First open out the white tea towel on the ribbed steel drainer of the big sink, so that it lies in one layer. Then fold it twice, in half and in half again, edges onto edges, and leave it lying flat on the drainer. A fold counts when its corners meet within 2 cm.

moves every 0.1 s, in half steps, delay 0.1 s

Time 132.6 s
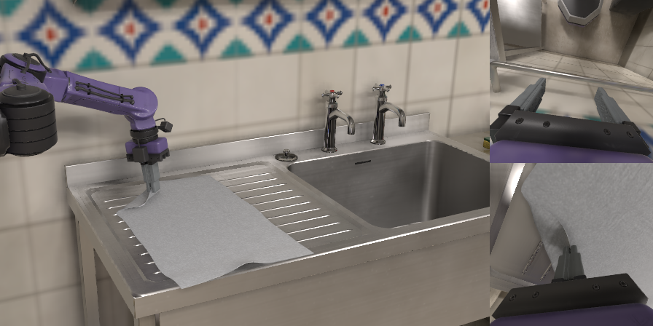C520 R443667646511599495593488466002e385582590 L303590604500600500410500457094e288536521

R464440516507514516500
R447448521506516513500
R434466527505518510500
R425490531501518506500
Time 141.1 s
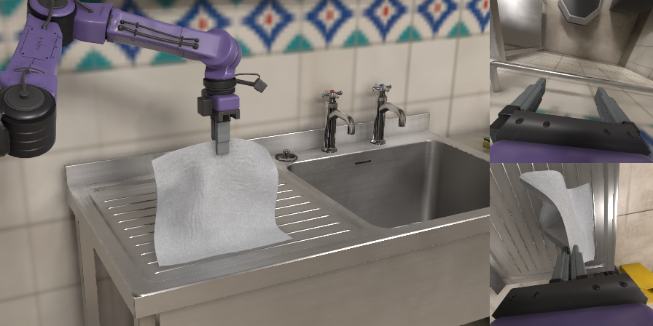C520 R489623595500600500544500410006e407551586 L303590604500600500410500457094e288536521

R564420419
R563434412502500501500
R563448405503500502500
R562470395508500502500
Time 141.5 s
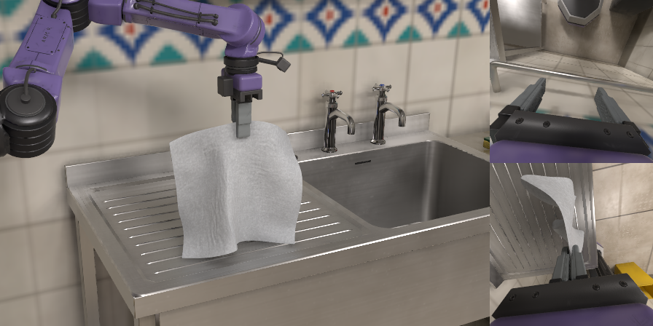C520 R500609581500600500544500410006e417543580 L303590604500600500410500457094e288536521

R558484390510500504500
R556496386511500505500e579480455
R554500385511500505500e584500463
R554504385511500505500e590518468
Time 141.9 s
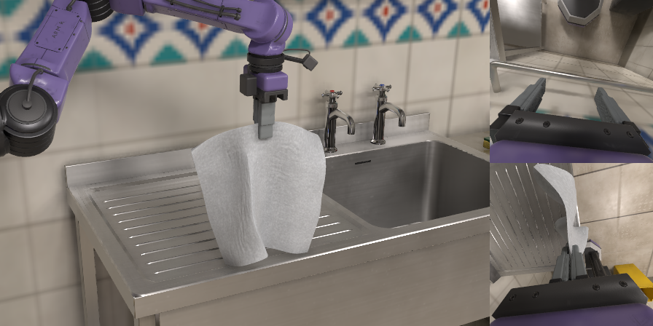C520 R510605563497600506544506410006e430537572 L303590604500600500410500457094e288536521

R553508387511500505500e593528468
R549528398513500506500e593540471
R540554416515502507500e590554476
R524588449515500507500e573562489
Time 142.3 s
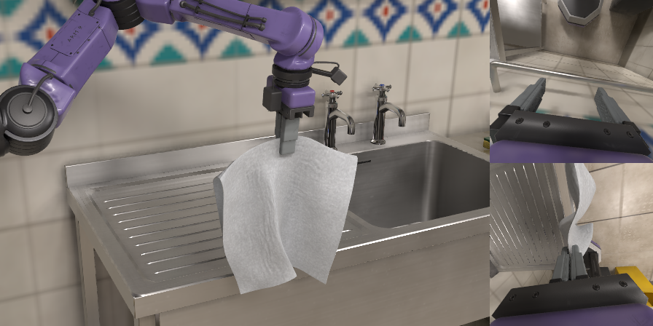C520 R521608541493599515543516411006e450543565 L303590604500600500410500457094e288536521

R509610482515500507500e555558494
R497624505513500506500e541548495
R492628514513502506500
R491626515513500506500
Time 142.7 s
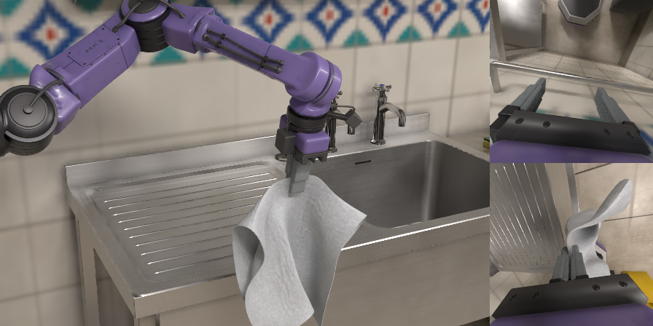C520 R523624537489597522542525413006e457551564 L303590603500600500410500457094e288536521

R490622517511500505500
R485606528503500499500
R478588543491500495500
R470564559480500490500
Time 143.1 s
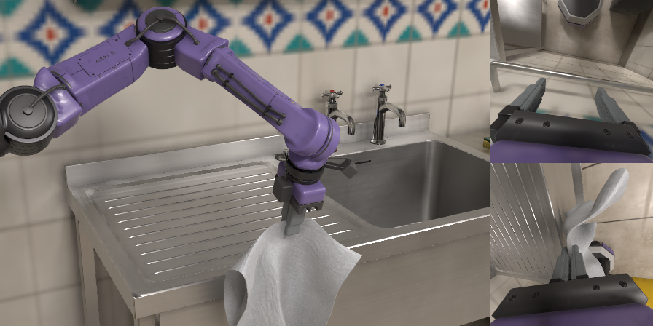C520 R521646540486595528541531415006e463558563 L303590603500600500410500457094e288536521

R465550568475500487500
R464542570473500486500
R466538566472500485500
R470534559467500485500e433504555
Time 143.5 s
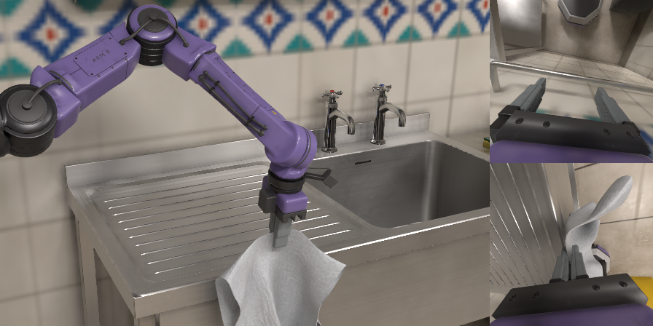C520 R516657551493598516543517411006e455557570 L303590604500600500410500457094e288536521

R475528555462500481500
R476522551458500481500
R476520551456500480500
R474518550456500480500
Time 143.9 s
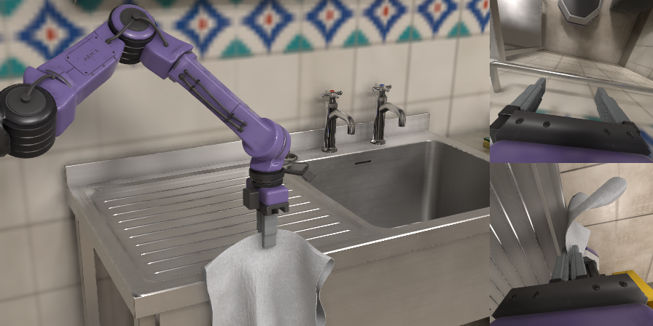C520 R511662561503600494544494410006e442559581 L303590603500600500410500457094e288536521

R473516551459500479500
R473514551459500479500
R472514553460500480500
R470514559462502481500
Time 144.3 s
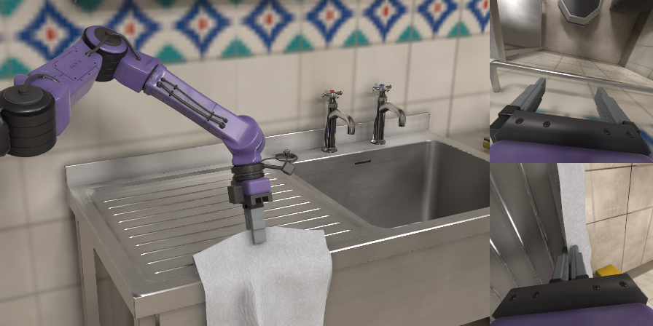C520 R507665570515594469541466416006e425572591 L303590604500600500410500457094e288536521

R470512564464502482500e425604510
R468510567466500483500e432614500
R465510568467500485500e447620491
R464508570471500487500e466608483
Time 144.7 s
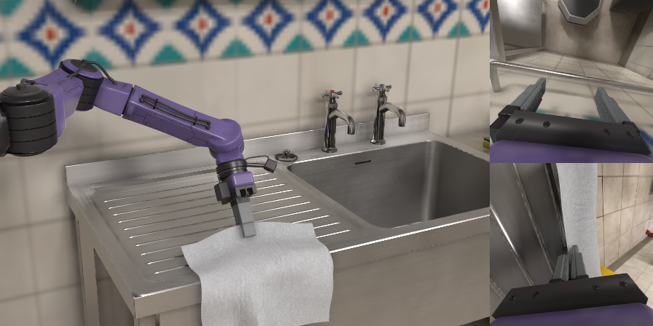C520 R502667581525582449536443426006e412590594 L303590604500600500410500457094e288536521

R465508568476500490500e482588480
R476504546484500492500e493558484
R487504525e498526492
R497500505
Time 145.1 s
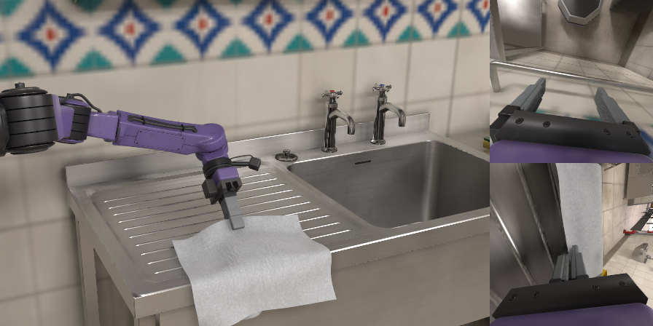C520 R496668592531571437531430436006e407606591 L303590604500600500410500457094e288536521

hold
hold
hold
R487502529e503516495
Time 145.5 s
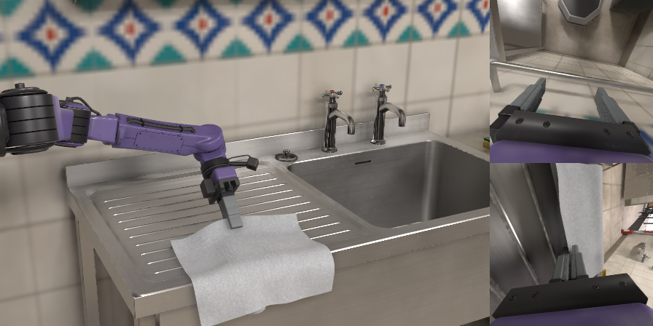C520 R496668593531570436530429437006e407607590 L303590604500600500410500457094e288536521

R473502559e506526490
R460504584e514530490
R459504585e522524490
R463504576e528516493
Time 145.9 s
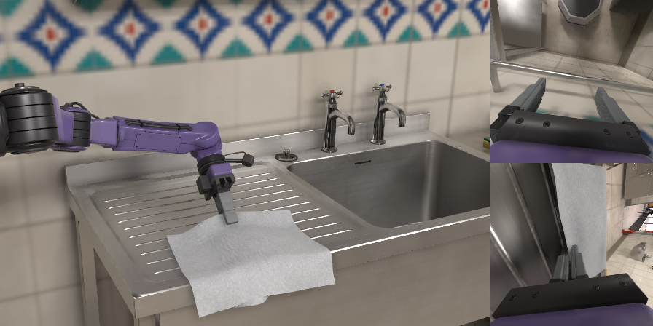C520 R492669601531570436530429437006e408610589 L303590604500600500410500457094e288536521

R469504561e528512493
R481502535e518506497
Re510504499
R498500503
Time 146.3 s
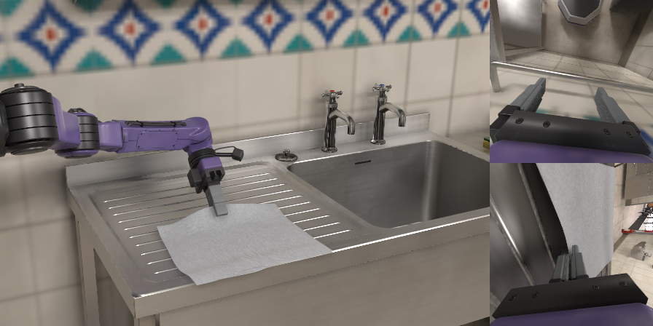C520 R486669613531570436530429437006e413613588 L303590604500600500410500457094e288536521

hold
hold
hold
R499500502500500500506
R498502503500500500517
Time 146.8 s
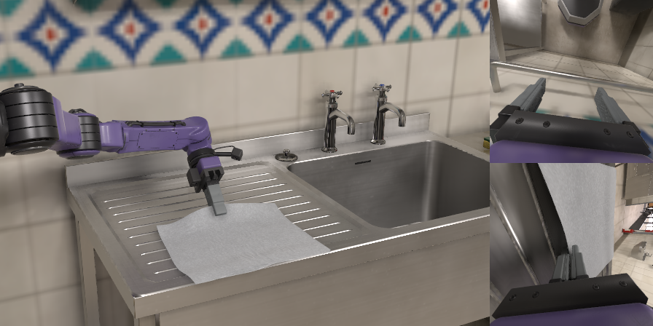C520 R486670613531570436530429436006e413613588 L303590604500600500410500457094e288536521

R498504503
R497502505
R493488515503500502500
R486472527509500505503
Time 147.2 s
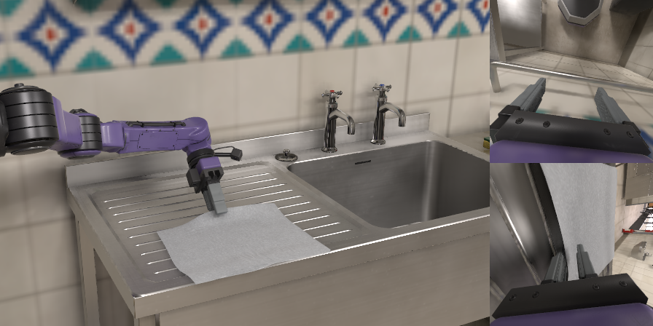C520 R486670614531570436530429437023e414612588 L303590604500600500410500457094e288536521

R483456534515500507500
R483452532518500509523
R496456507528500512500
R509464477534500517523
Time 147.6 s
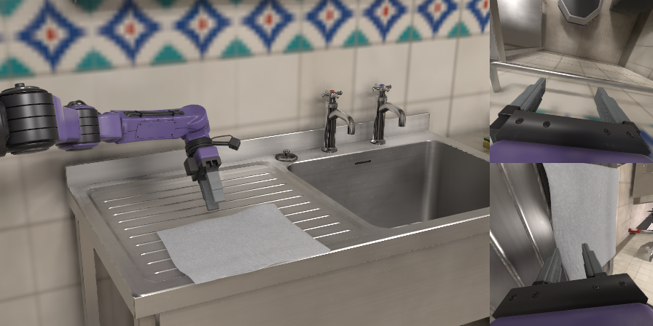C520 R483664619528576441533435432049e412608590 L303590604500600500410500457094e288536521

R521472454540500520500
R525476445541500521522
R526484443542500519500
R527492441541504518500
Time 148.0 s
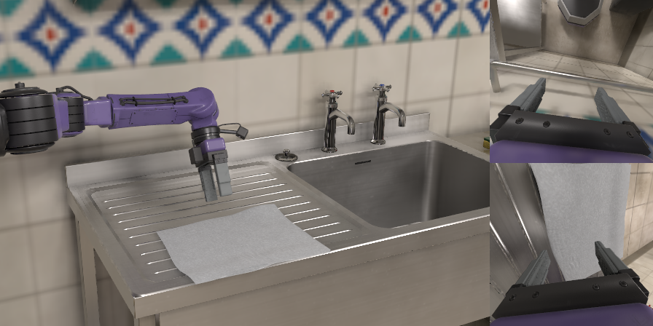C520 R486658612518591463540459418094e403599592 L303590604500600500410500457094e288536521

R527502441535514512500
R525512440528528508500e521490504
R525522440525536506500e525502501
R525532440522540506500e529512499
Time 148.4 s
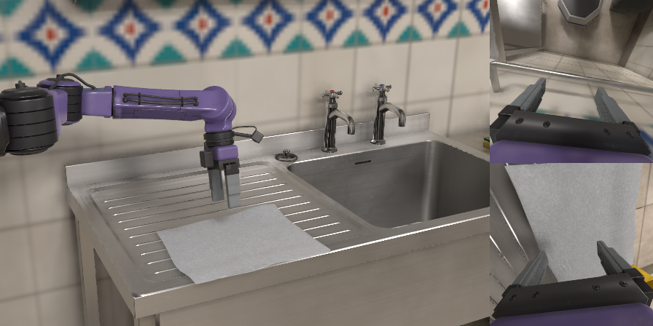C520 R490658603509598480536478409094e404595593 L303590604500600500410500457094e288536521

R524536442522540506500
R524538442522540506500
R520536452520534505500
R514536462515526502500
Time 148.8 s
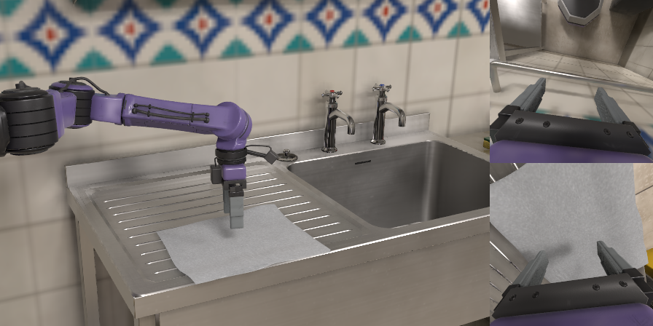C520 R495665592501600494511494401094e412597593 L303590604500600500410500457094e288536521

R508534479509516501500
R505532489
R502530497502498501500
R498526499500492500500
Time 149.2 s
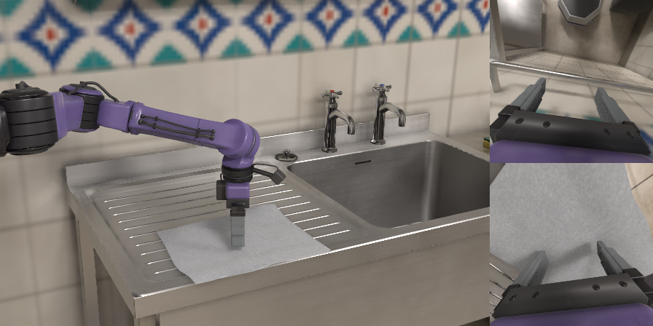C520 R497671588500600500501500400094e414599592 L303590604500600500410500457094e288536521

R500518500500478500500
R500508500500466500500
R500502500500456500500
R498504499500452500500
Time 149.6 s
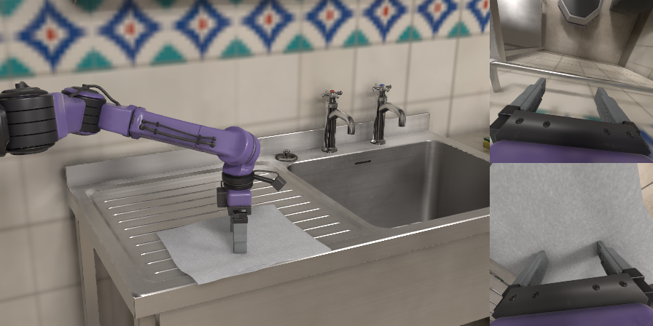C520 R497674588500600500511500401094e415600592 L303590604500600500410500457094e288536521

R500504500500452500500
R500504500500452500500
R500502500500452500500
R500502500500452500500
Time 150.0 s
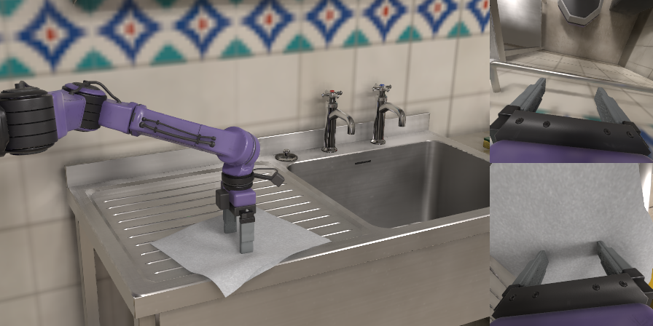C520 R497674588500600500542500409094e416598592 L303590603500600500410500457094e288536521

R500504500500452500500e500498500
R499504502500452500500
R499502502500452500500
R499504502500452500500
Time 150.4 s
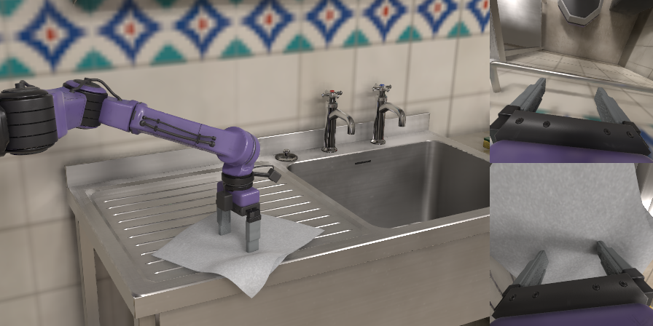C520 R497674588500600500563500422093e416597592 L303590604500600500410500457094e288536521

R502504501500452500500
R502504501500452500500
R500502500500452500500
R500502500500452500500
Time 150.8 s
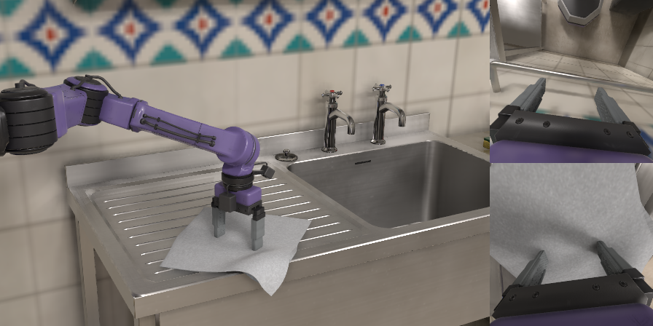C520 R497674588500600500584500445093e416594593 L303590603500600500410500457094e288536521

R500504500500452500500
R500504500500452500500
R500502500500452500500
R500502500498452499500
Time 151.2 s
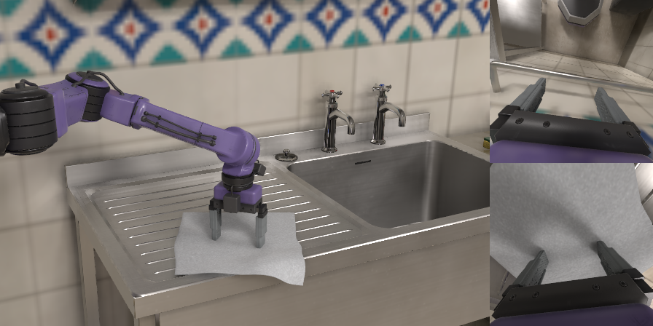C520 R497674588500600501595500468094e417593593 L303590604500600500410500457094e288536521

R500504500498450499500
R499504502500454500500
R500502500500468500500
R500502500500482500500
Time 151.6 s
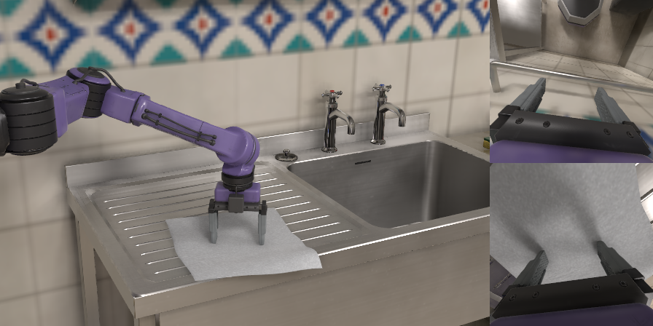C520 R497674588500600501600500498094e418590593 L303590604500600500410500457094e288536521

hold
hold
hold
R500480500
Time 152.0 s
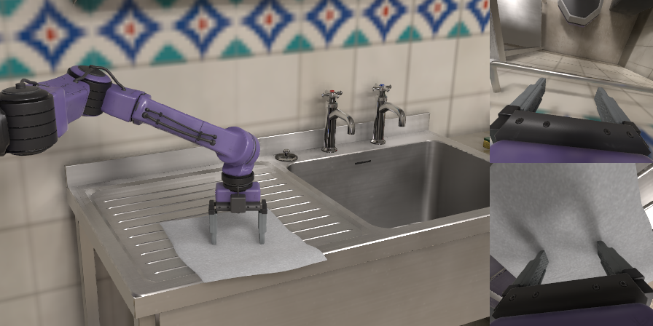C520 R497674588500600500600500503094e418590593 L303590604500600500410500457094e288536521

R501456498500502500496
R505442496500506500497
R507444488501514503494
R513456480503524507500e517484499
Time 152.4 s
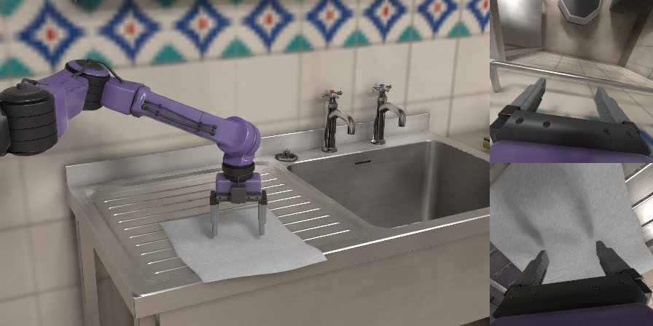C520 R497667587500600500600500501091e417587593 L303590604500600500410500457094e288536521

R517466473504536509492
R522476469505544510500
R523480467505546510493
R524480465505546510500
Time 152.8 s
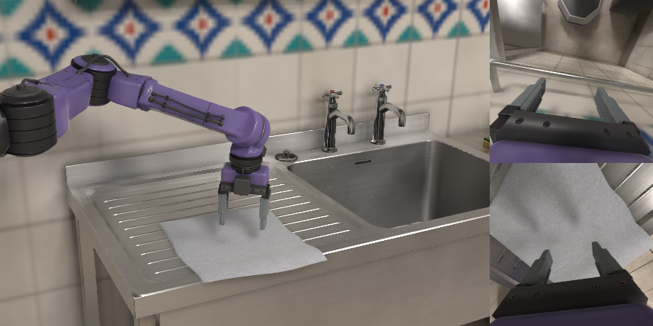C520 R501661582495600504597506477069e423584592 L303590604500600500410500457094e288536521

R523478467505546510492
R523478467507546511500
R523478467505546510493
R524478465505544510500
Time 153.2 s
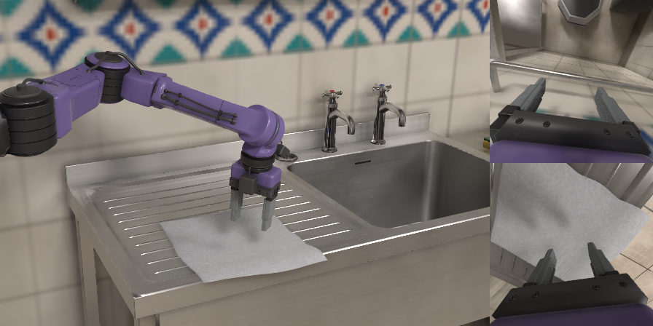C520 R504658577491599509588513454054e429583591 L303590604500600500410500457094e288536521

R523480467505544510493
R523480467506546509500
R523482467506546509492
R523486467505546510500
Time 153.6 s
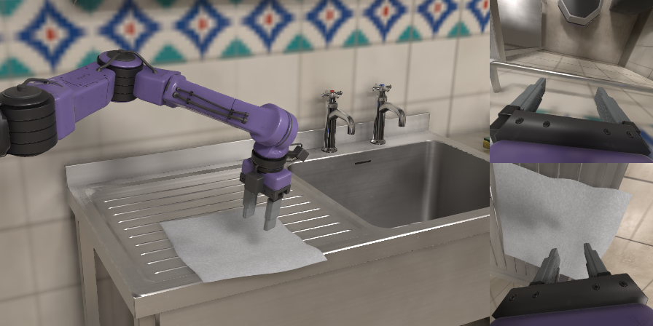C520 R508654571488598515571519432039e436581589 L303590604500600500410500457094e288536521

R522490464507544511500
R524494461513536513500
R527500456523526516500
R530508448532518517500
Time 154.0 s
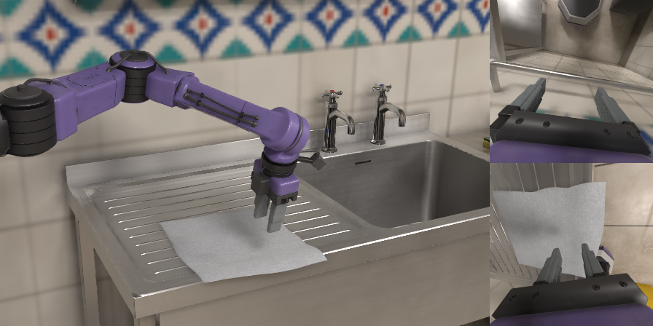C520 R512652565486596524551528418039e443581585 L303590604500600500410500457094e288536521

R530514441538514519500
R529520438540514520500
R528522440541512521500
R527526441541512521500
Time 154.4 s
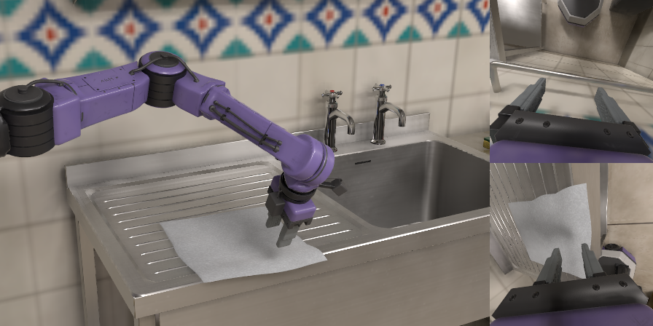C520 R517655555478586546539551423039e460579573 L303590604500600500410500457094e288536521

R525530447542512519500
R519542462541508518500
R511554479541504518500
R504560493537502516500
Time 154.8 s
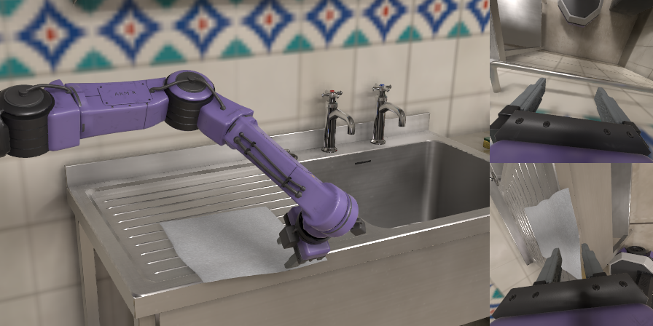C520 R521661547472569567527573437039e474585555 L303590604500600500410500457094e288536521

R500554500532502513500
R499536502520502505500
hold
hold
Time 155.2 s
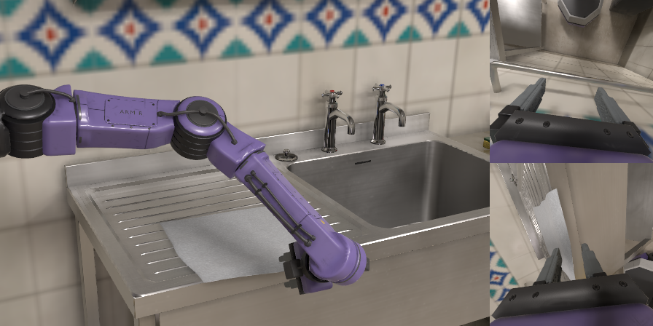C520 R522670547468553578521585451039e479594539 L303590603500600500410500457094e288536521

R499498502500500500500
hold
hold
R495506511
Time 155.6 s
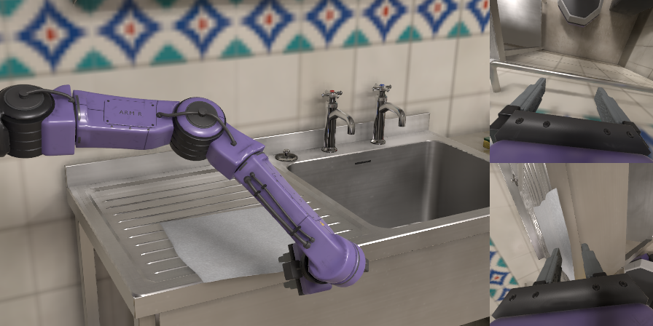C520 R522670547468553578521585451039e479594539 L303590604500600500410500457094e288536521

R490510524
R485510535
R483508539
R482506536
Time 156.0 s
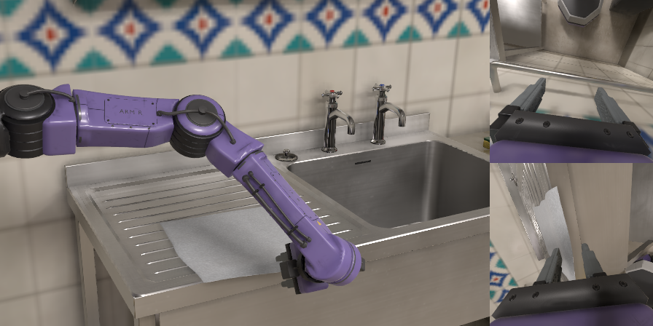C520 R520671552468553578521585451039e478593542 L303590604500600500410500457094e288536521

R482504536
R485504533
R487502529500500500486
R492500521
